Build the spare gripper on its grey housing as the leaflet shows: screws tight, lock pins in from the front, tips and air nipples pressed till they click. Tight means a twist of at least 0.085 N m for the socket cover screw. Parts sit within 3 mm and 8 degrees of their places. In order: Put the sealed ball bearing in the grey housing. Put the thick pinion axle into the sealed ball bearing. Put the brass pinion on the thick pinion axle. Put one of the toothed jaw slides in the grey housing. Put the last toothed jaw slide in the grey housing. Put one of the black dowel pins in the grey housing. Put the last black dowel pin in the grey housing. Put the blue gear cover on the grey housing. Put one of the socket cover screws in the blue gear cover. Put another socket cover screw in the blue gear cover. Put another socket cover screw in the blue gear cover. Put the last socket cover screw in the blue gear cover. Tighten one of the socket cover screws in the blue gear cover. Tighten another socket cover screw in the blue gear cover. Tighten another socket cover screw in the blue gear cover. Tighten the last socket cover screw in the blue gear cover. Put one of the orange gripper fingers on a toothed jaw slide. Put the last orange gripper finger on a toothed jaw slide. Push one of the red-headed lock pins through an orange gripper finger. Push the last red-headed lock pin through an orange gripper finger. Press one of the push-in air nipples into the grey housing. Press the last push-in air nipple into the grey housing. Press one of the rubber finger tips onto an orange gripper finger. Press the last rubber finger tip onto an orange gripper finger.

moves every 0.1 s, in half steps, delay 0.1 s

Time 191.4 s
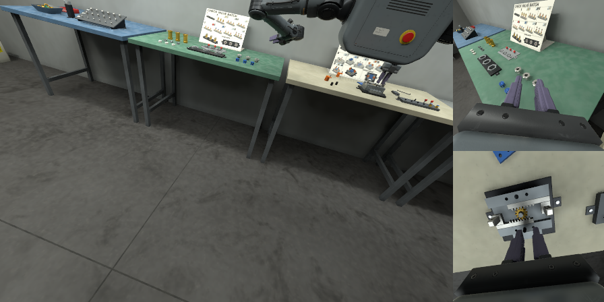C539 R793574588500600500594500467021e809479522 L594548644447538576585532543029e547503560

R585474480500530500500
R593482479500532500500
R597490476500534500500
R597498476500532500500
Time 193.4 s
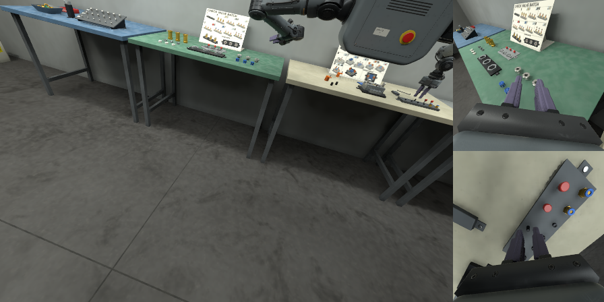C539 R860584572499600500548500412021e809492522 L594548644447538576585532543029e547504560

hold
R500512500
R499524498
R497526500
R500520500
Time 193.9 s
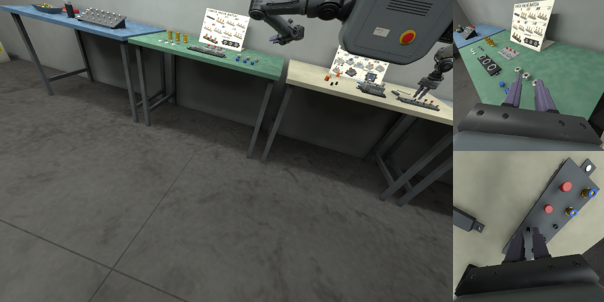C539 R860586572499600500548500412021e808493523 L594548644447538576585532543029e547504560

R500512500
hold
hold
hold
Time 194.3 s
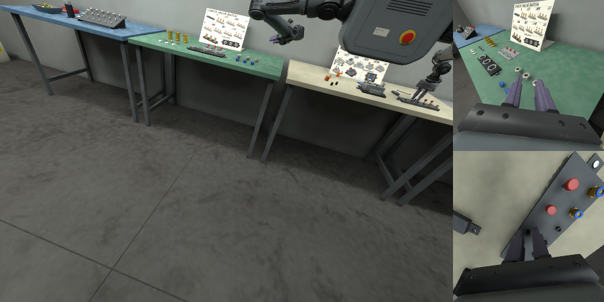C539 R859589572499600500548500412021e808495523 L594548644447538576585532543029e547504560

hold
R501500502500500500480
hold
hold
hold
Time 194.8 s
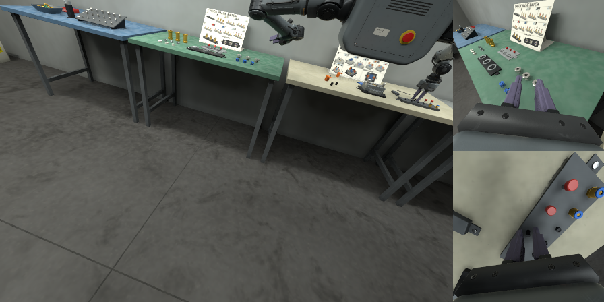C539 R860589572499600500548500412021e808495524 L594548644447538576585532543029e547504560

hold
hold
hold
hold
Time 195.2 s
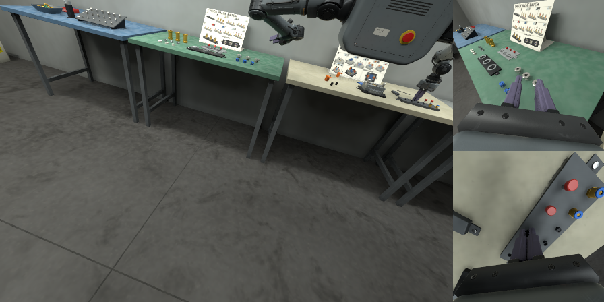C539 R860589572500600500548500412007e808495524 L594548644447538576585532543029e547504560

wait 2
R499484498
R496466501
R486448508500494500500e516454481
R472436513500484500500
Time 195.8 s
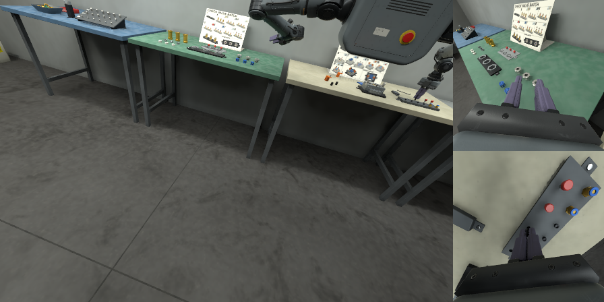C539 R859584572500600500548500412007e809492522 L594548644447538576585532543029e547504560

R452432525500474500500
R433438534498466501500
R419450542498460501500
R413462544500458500500
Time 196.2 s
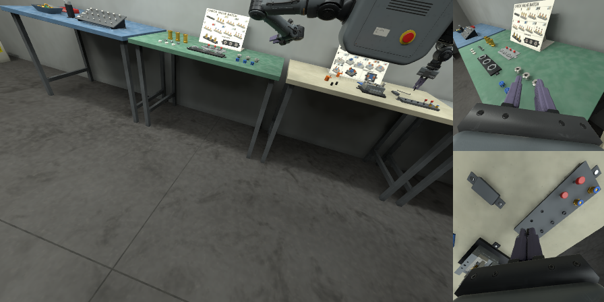C539 R847570578500600500566500425007e812481517 L594548644447538576585532543029e547503560

R410474546500456500500
R408482547498456501500
R407490549498458501500
R407498549500458500500
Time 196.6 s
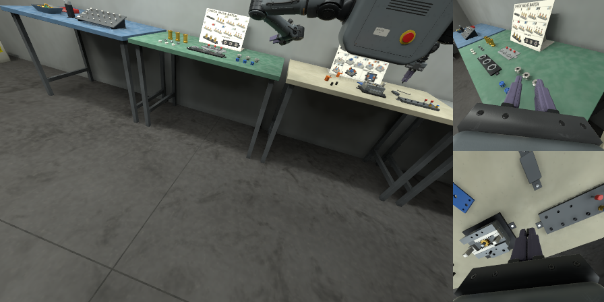C539 R827565588500600500587500451007e810476519 L594548644447538576585532543029e547504560

R408508547500458500500
R410514546498460501500e470496544
R418520543500464503500e469500545
R428526538500468500500e469504542
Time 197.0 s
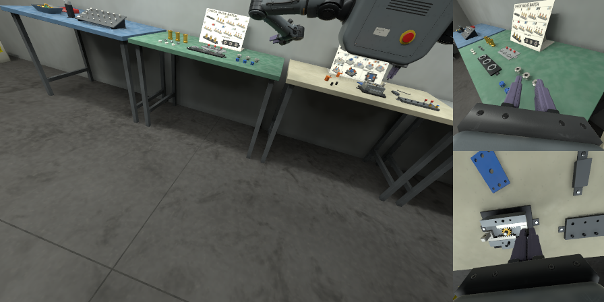C539 R807567599500600499598500480007e804475528 L594548644447538576585532543029e547503560

R444532529500476500500
R458534521500486500500
R475528513501494502500
R486520508
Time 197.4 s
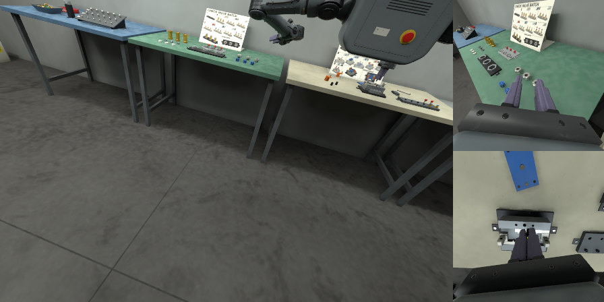C539 R796574605500600499600500495007e798477536 L594548644447538576585532543029e547503560

R495510504
hold
hold
hold
R500506500
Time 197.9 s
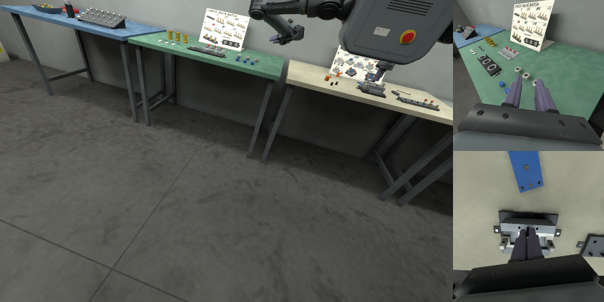C539 R795576605500600499600500495007e798478537 L594548644447538576585532543029e547503560

R500510500
R500510500500508500500
R500508500502516499500
R500506500502522499500
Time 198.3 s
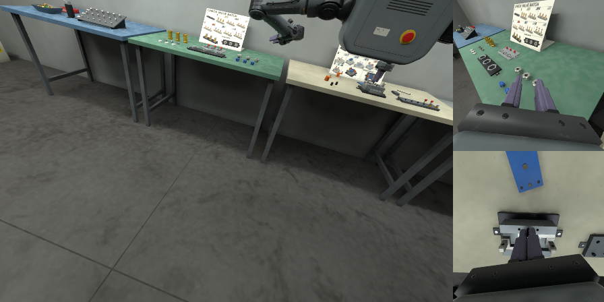C539 R795578605500600499600500491007e797480537 L594548644447538576585532543029e547503560

R500506500500524500500
R500508500500520500500
R500510500500516500500
R500510500500512500500
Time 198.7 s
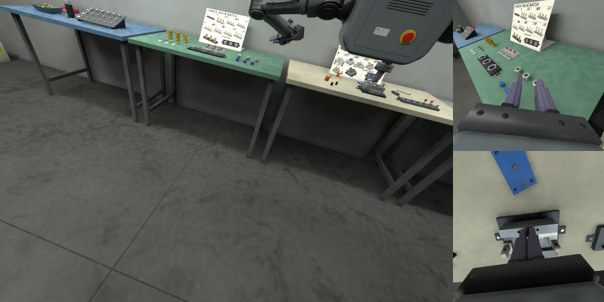C539 R795579605500600500597500475007e798481537 L594548644447538576585532543029e547503560

R500508500
R500504500500502500500
R500502500
hold
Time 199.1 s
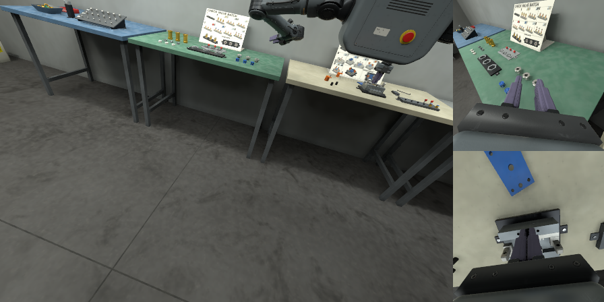C539 R795581605500600500596500471007e798483537 L594548644447538576585532543029e547503560

hold
R500500500500500500510
hold
hold
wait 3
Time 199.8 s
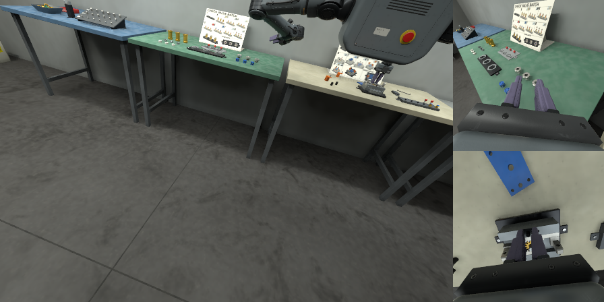C539 R795581605500600500596500471017e798483537 L594548644447538576585532543029e547503560

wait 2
R500486500500500500540
R501472504500498500540
R508464524506490498540
R513470548513480498540
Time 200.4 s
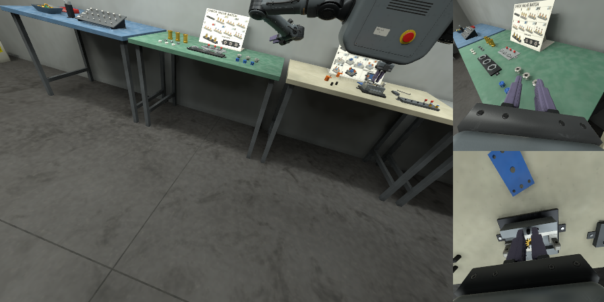C539 R795577606500600500596500473017e798481537 L594548644447538576585532543029e547503560

R518492569518472497540
R522516583520468497540
R520538577520472497540
R516548563516476498540
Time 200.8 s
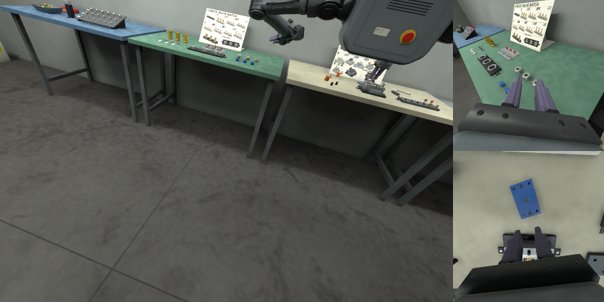C539 R799577622500599514600501493035e794482541 L594548644447538576585532543029e547503560

R511550542510484497528
R506546528507492500500
R505536516504496499500
R503524508
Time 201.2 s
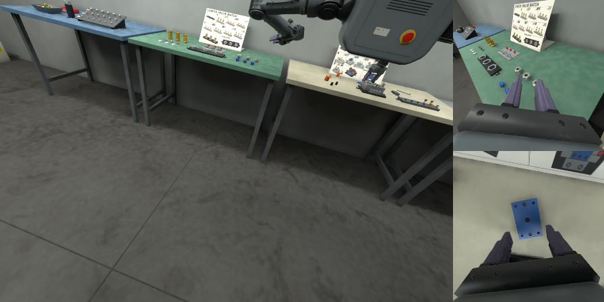C539 R801587630499598521600500504070e788490547 L594548644447538576585532543029e547503560

R500512503500500500500
R501506502
hold
hold
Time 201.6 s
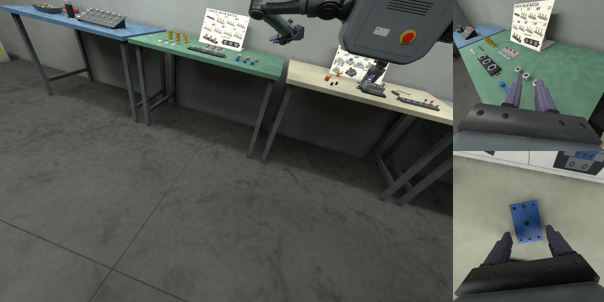C539 R801589631499598521600500504070e786493548 L594548644447538576585532543029e547503560

hold
R499510498
R499518498
R500518500
R500512500
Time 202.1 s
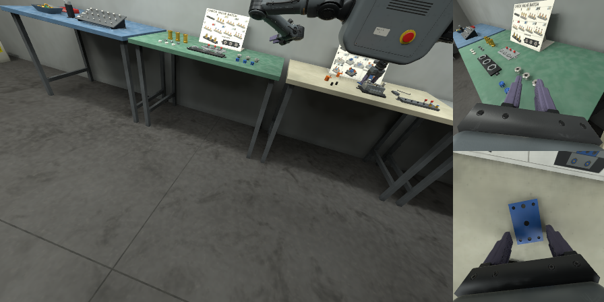C539 R801591631499598521600500504070e785494548 L594548644447538576585532543029e547503560

R500508500
R500506500
hold
hold
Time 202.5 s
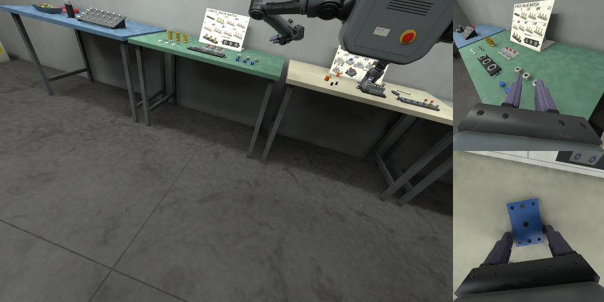C539 R801593631499598521600500504070e784496549 L594548644447538576585532543029e547503560

hold
R500500500500500500460
R500500500500500500460
R500500500500500500460
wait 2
R500500500500500500460
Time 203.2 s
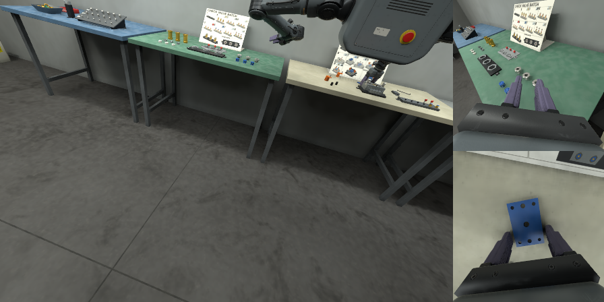C539 R801593631499598521600500504062e784496549 L594548644447538576585532543029e547503560

R500500500500500500490
R500500500500500500490
R500500500500500500490
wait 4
R500486500
R500470497
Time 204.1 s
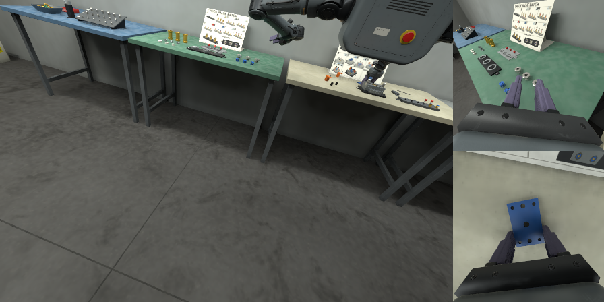C539 R801593631499598521600500504057e784496549 L594548644447538576585532543029e547503560

R500450493500502500500
R497436485500504500500
R490428470500510500500
R487428452500514500500e556438444
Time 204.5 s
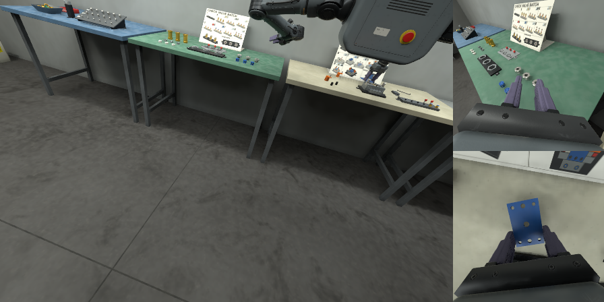C539 R800582628500598521600500501057e790488545 L594548644447538576585532543029e547503560

R484436437500516500500 Le500502500
R480450423498520501500
R476466416500522503500
R475488412498522501500
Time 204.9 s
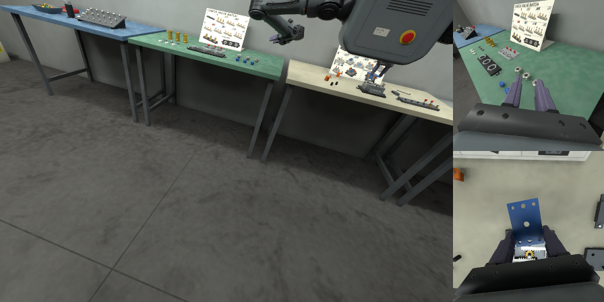C539 R797569614503598521599499488057e802477532 L594548644447538576585532543029e547503560

R478504419498520501500
R479518431498516501500
R484526447498512501500
R489530461500508500500
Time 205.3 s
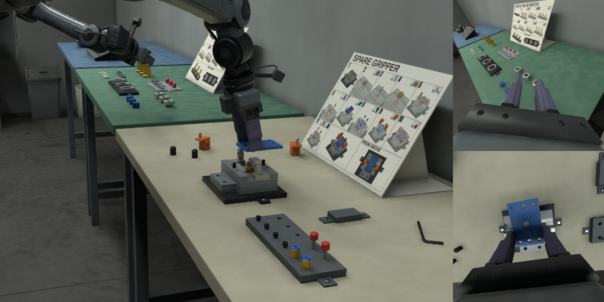C516 R507590561520598507535500406057e454496500 L430567749531538587584532456029e334523739

R478526490500504500500
R490518496
R496510500
hold
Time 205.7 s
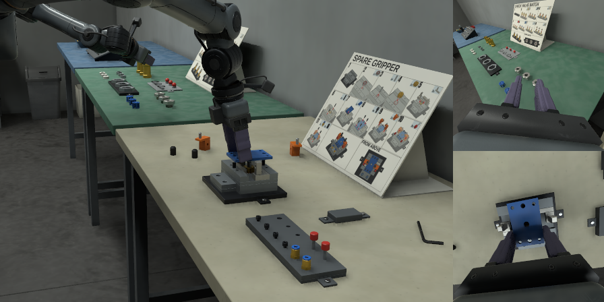C516 R502595559520598507533500405057e452499497 L430567749531538587584532456029e334523739

hold
hold
R502504498
R502508500
R500508500
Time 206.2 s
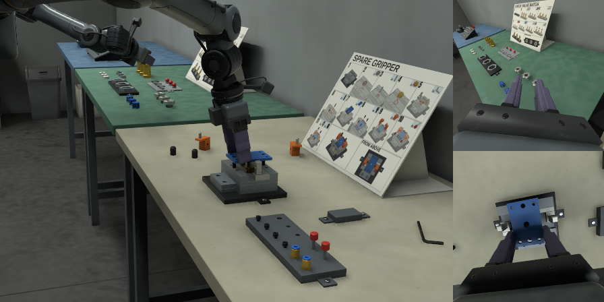C516 R502595559520598507533500405057e452499497 L430567749531538587584532456029e334523739

R500506500
R500506500
R500506500
R500508500
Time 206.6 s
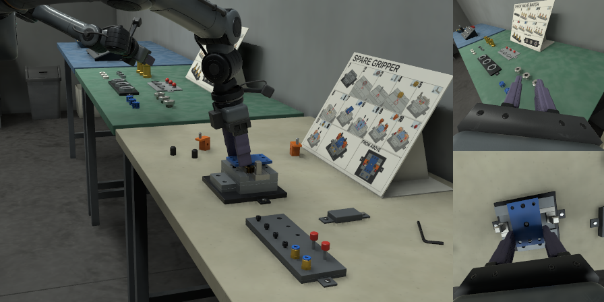C516 R502597559520598507533500405057e452500497 L430567749531538587584532456029e334523739

R500510500
R500510500
R500508500
R500506500
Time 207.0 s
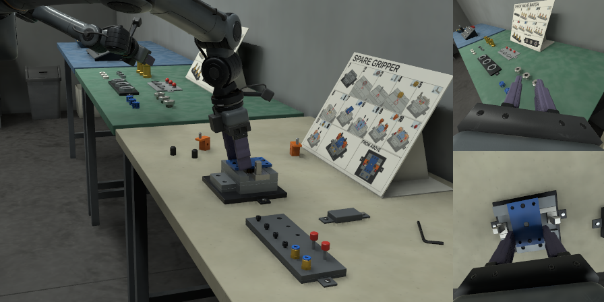C516 R502599559520598507533500405057e453501498 L430567749531538587584532456029e334523739

hold
hold
R500500500500500500510
R500500500500500500509
hold
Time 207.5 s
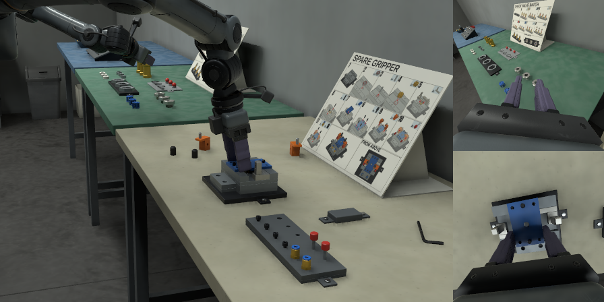C516 R502600559520598507533500406057e453501498 L430567749531538587584532456029e334523739

hold
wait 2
R500498500
R500494500
R500488500
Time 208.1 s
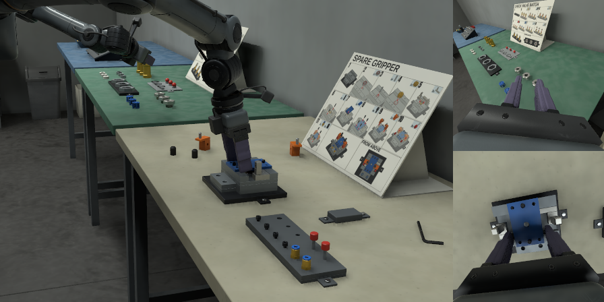C516 R502600559520598507533500406066e453501498 L430567749531538587584532456029e334523739

R500490500
hold
hold
R500488494500506502460
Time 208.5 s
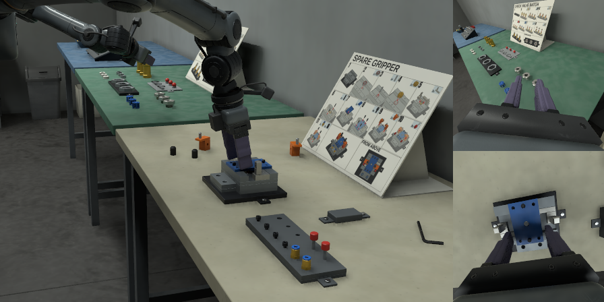C516 R502598559520598507533500405066e452501497 L430567749531538587584532456029e334523739

R502478486500514502460
R506472474500530502460
R506472460498548504500
R507476442498566508500e494486492
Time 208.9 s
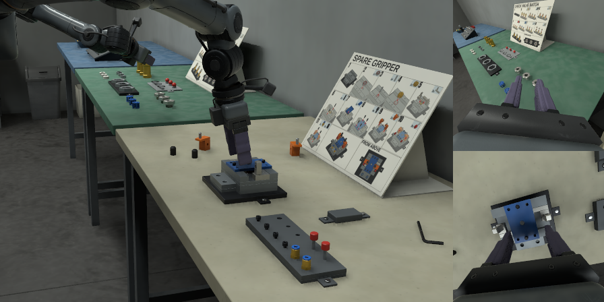C516 R503594556519598504521500402066e451499496 L430567749531538587584532456029e334523739

R509480428500578510470
R511486416502586510500
R511496410504592510500
R511506408506594510500e488500482
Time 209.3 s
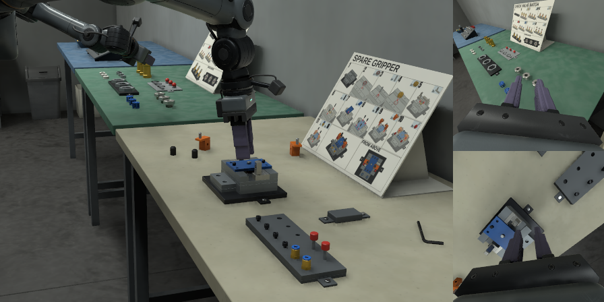C516 R505589541512599496465500406026e449498493 L430567749531538587584532456029e334523739

R513512410506592508500e486498480
R513518418506586506500e488506482
R509528426506578504500
R509534438506564502500
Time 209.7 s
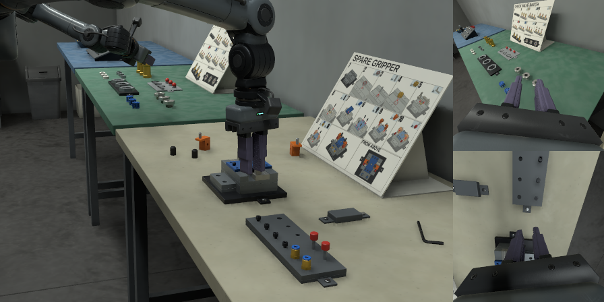C516 R507592521503600496413500451021e446499488 L430567749531538587584532456029e334523739

R509538448506552502500
R508538460504536500500
R506536472502520500500
R502530484502508500500
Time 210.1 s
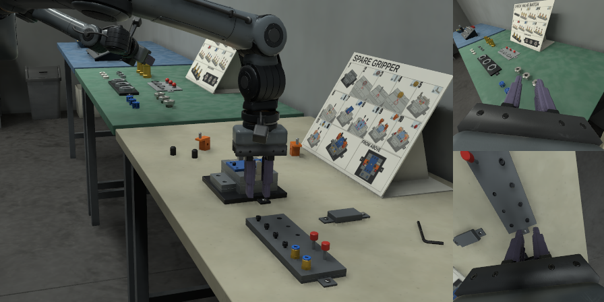C516 R509600509500600500401500490021e445504486 L430567749531538587584532456029e334523739

R502520492
R500512496
hold
hold
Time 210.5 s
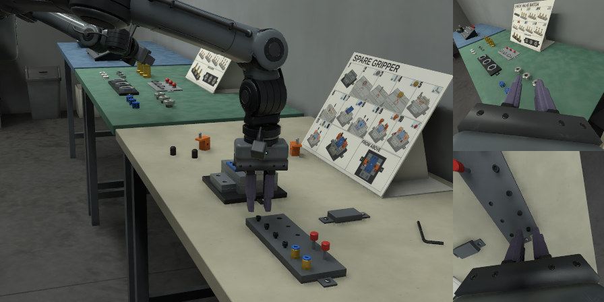C516 R510605507500600500400500493021e445506486 L430567749531538587584532456029e334523739

hold
R500510500
R500518500
R498520502
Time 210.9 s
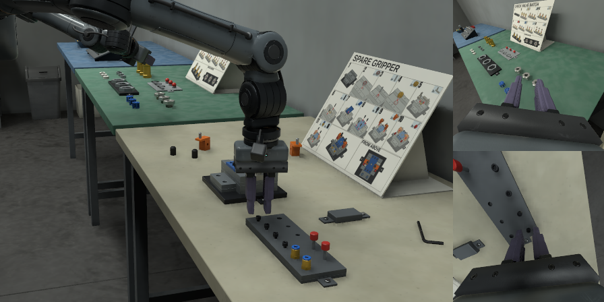C516 R510606507500600500400500493021e445507486 L430567749531538587584532456029e334523739

R500514502
R502508500
hold
R500502500
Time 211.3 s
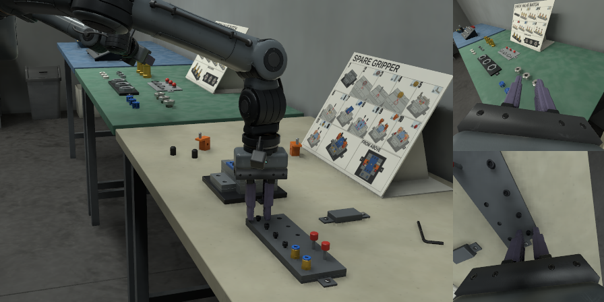C516 R510609507500600500400500493021e446508487 L430567749531538587584532456029e334523739

hold
hold
hold
R500500500500500500479
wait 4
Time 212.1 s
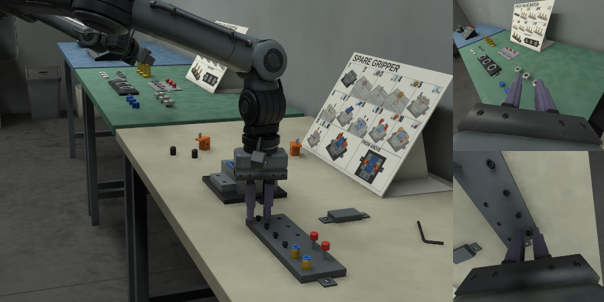C516 R510609507500600500400500493021e446508487 L430567749531538587584532456029e334523739

hold
hold
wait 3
R500484500
R498466506
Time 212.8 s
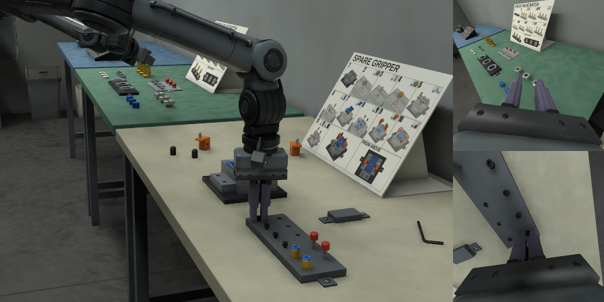C516 R510609507500600500400500493009e446508487 L430567749531538587584532456029e334523739

R494452524498492500500
R491446546498482502500
R487452572500474502500e510472516
R483462592500470502500
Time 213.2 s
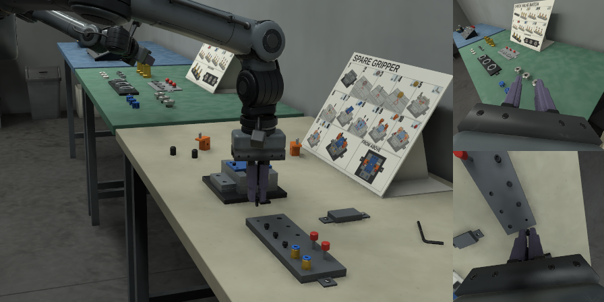C516 R508600512500600500401500487009e445505486 L430567749531538587584532456029e334523739

R479474602500468502500
R479484602500468502500
R479492598500468504500
R483498590500472504500e529486550
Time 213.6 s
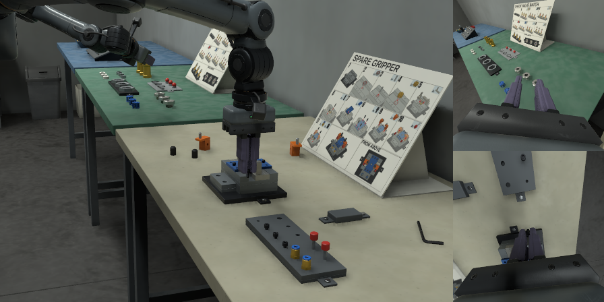C516 R504593534499600499407499464009e450501493 L430567749531538587584532456029e334523739

R487502574500478502500e523478544
R489504558500482500500e516482536
R490506540
R494506526500496500500
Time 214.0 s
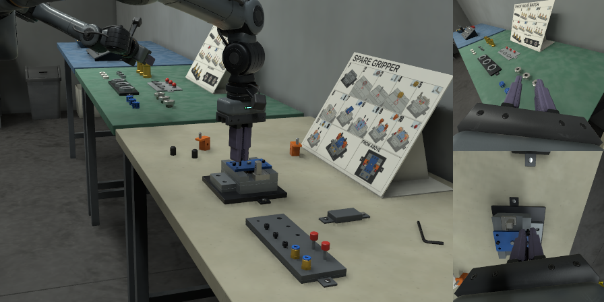C516 R501594550498600499415497447009e455497502 L430567749531538587584532456029e334523739

R498504514
hold
R500500500502500500500
hold
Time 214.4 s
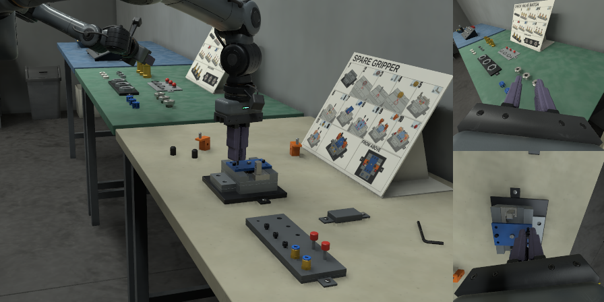C516 R500594554498600499416497446009e456498505 L430567749531538587584532456029e334523739

R500500500
hold
hold
R500504500498500500500
R500508500
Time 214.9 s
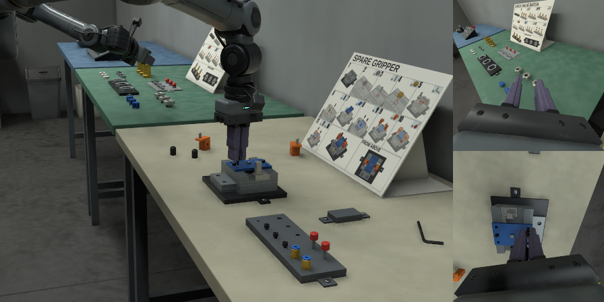C516 R500594554498600499416498446009e456498504 L430567749531538587584532456029e334523739

R500508500498508500500
R500508500500516500500
R500506500500522500500
R502506500500524500500
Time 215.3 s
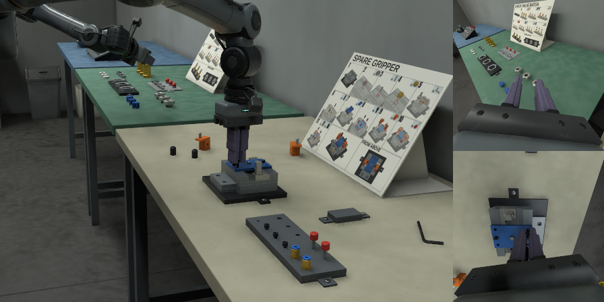C516 R500596554498600498413497451009e456499505 L430567749531538587584532456029e334523739

R502506500500522500500
R500508500500516500500
R500508500500510500500
R500506500
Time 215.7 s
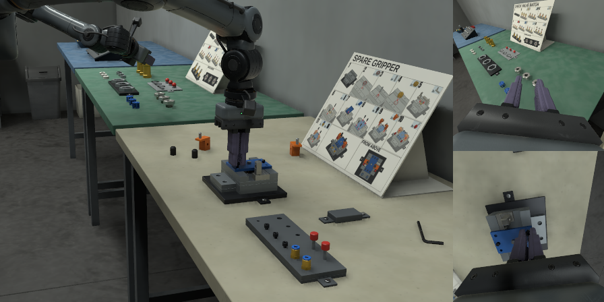C516 R500598554497600499406497465009e456500505 L430567749531538587584532456029e334523739

R500502500500502500500
hold
hold
R500502500500500500510
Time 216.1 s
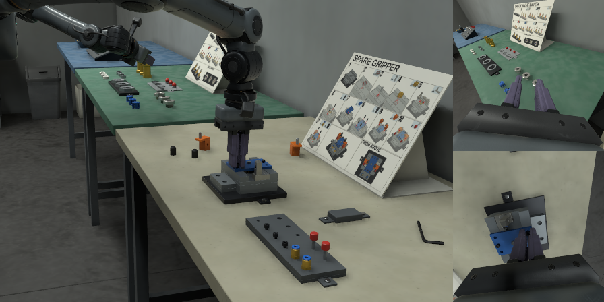C516 R500598554497600499405497468009e456501505 L430567749531538587584532456029e334523739

R500502500500500500507
hold
hold
hold
hold
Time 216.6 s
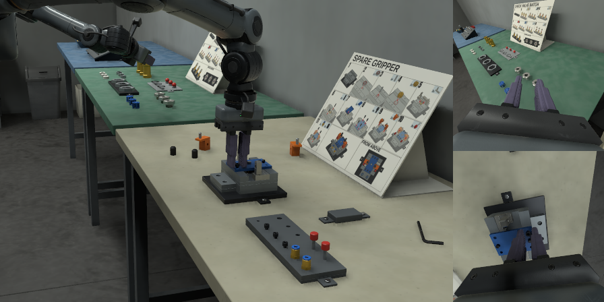C516 R500598554497600499405497468016e456501505 L430567749531538587584532456029e334523739

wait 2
R500486498500500500505
R502472494
R506462478500508500500
R509462454500516500500e484472472
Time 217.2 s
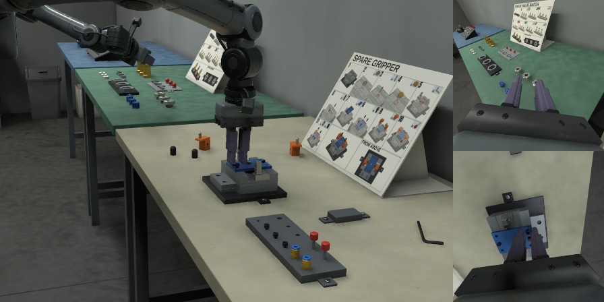C516 R500595554497600499405497468018e456500504 L430567749531538587584532456029e334523739

R515466430500520498500e478466464
R519474416500524498500
R521488408500526500500
R521498406500526498500
